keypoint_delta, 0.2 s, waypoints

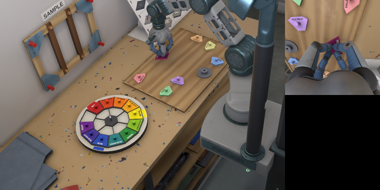R -72 1295 1526, 0 100 0, -20 0 98, 9, tips 0 -13 157, 14 0 157, 0 15 157, -14 0 157. Base. Camera 1388, -9 72 69, 99 13 0

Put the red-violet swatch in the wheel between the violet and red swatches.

R450500455499500510502500492t500506497i491500495m500489495r510500495 B500500500
